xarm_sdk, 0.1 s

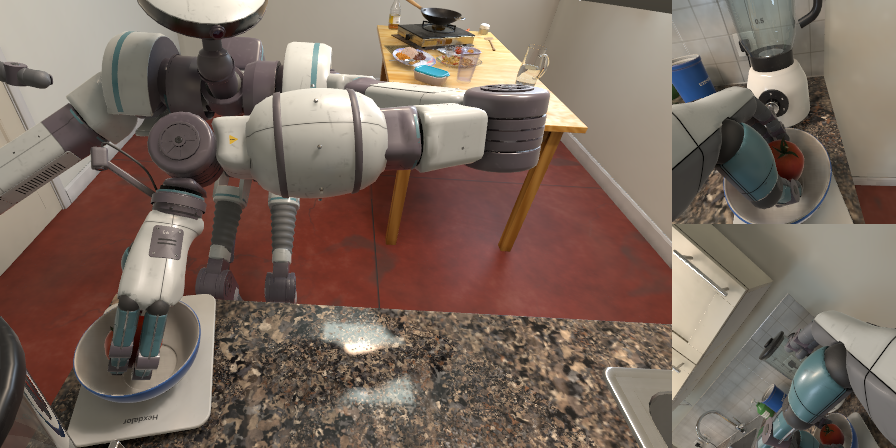R 607 -133 1268, 28 96 -8, 96 -27 11, 119, tips 21 -14 152, 30 130 154, 6 130 155. L 727 11 1003, 24 -34 -91, -93 -34 -12, 55, tips 22 -19 153, 30 -94 154, 6 -95 154. Camera 1022 256 1453, -77 1 -63, -3 100 5
right.set_servo_cartesian([607.5, -133.3, 1267.8, 126.0, -82.0, 127.7])
right.set_gripper_position(850)
right.move_thumb(21.3, -13.6, 151.9)
right.move_index(29.9, 129.6, 153.6)
right.move_middle(5.7, 130.2, 154.5)
left.set_servo_cartesian([726.6, 11.1, 1002.7, -172.7, -23.7, -72.8])
left.set_gripper_position(390)
left.move_thumb(21.8, -19.1, 153.0)
left.move_index(30.3, -93.6, 154.4)
left.move_middle(5.9, -94.6, 154.4)

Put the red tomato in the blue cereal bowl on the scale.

right.set_servo_cartesian([607.0, -133.1, 1268.0, 125.9, -82.0, 127.9])
right.move_thumb(21.2, -13.5, 151.9)
left.set_servo_cartesian([727.3, 9.0, 983.2, -172.6, -23.0, -72.9])
left.set_gripper_position(284)
left.move_thumb(22.4, -27.9, 152.1)
left.move_index(30.1, -88.6, 153.7)
left.move_middle(6.1, -91.3, 153.7)
